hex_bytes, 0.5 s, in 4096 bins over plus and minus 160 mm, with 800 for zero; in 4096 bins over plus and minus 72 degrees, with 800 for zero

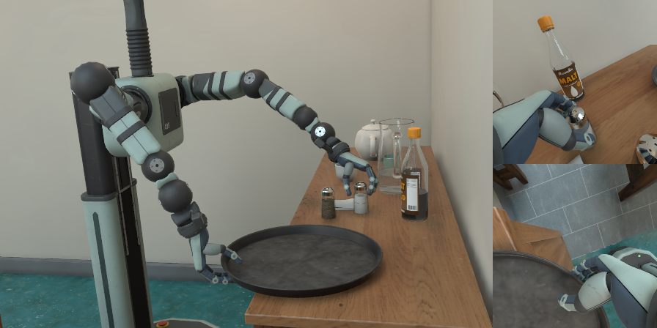R -66 485 1064, 87 49 6, -49 87 -3, 32, tips 13 17 104, 18 60 105, 3 62 105, -11 62 102. L 274 433 1391, -7 86 -50, -96 7 27, 41, tips 13 -10 105, 17 -64 106, 4 -64 105, -10 -62 102. Camera 1295, -2 23 97, 100 8 0

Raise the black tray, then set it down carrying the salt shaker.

8B5765966A187FA8019767FC77582780885C8158068238128008008008018018018008008009C88007A080080081C7FB800800800800860800
